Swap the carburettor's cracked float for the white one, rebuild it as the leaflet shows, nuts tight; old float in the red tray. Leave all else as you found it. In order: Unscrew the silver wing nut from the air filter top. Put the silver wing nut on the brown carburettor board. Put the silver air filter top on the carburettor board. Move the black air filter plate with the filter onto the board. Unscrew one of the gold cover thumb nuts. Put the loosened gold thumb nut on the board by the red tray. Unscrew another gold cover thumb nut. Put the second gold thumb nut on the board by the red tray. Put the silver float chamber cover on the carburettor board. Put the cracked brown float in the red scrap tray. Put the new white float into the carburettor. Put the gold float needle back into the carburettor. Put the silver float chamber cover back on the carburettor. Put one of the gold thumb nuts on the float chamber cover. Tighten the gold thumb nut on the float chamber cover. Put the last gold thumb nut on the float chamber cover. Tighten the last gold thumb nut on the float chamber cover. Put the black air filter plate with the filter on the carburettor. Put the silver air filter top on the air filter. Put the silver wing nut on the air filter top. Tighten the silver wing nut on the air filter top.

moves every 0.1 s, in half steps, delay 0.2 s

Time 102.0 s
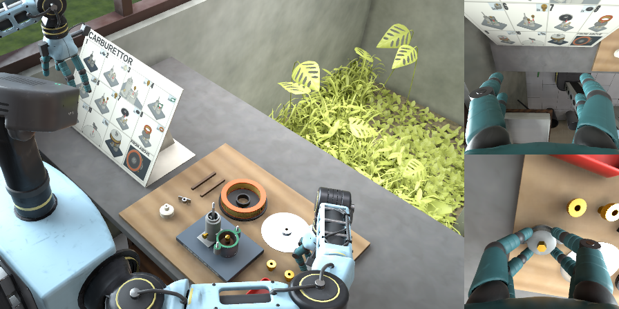C543 R557755423500600500411500546026t519479631i519522631m481522631r481479631e536680352 L399694520500600500572500431112t519566631i519434631m481434631r481566631e337659480

hold
Rt500507498i500488496m500487496r500511496
Rt500502499i500496499m500496499r500504499
Rt500499500i500501500m500501500r500499500
Rt500497500i500503500m500503500r500497500
Rt500495500i500505500m500505500r500495500
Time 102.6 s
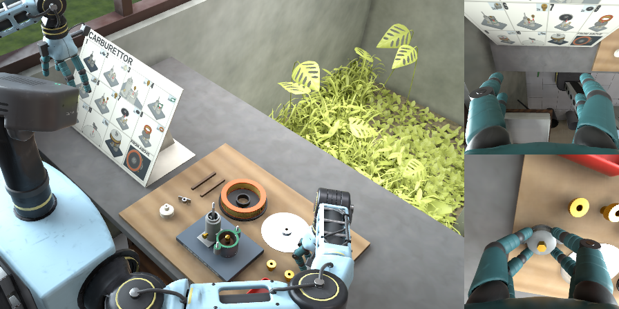C543 R556755424500600500411500546029t519478631i519523631m481523631r481477631e536680353 L399694520500600500572500431112t519566631i519434631m481434631r481566631e337659480

Rt500493500i500507500m500506500r500494500
Ri500505500r500495500
Rr500497500
R500498498i500501500m500501500r500499500
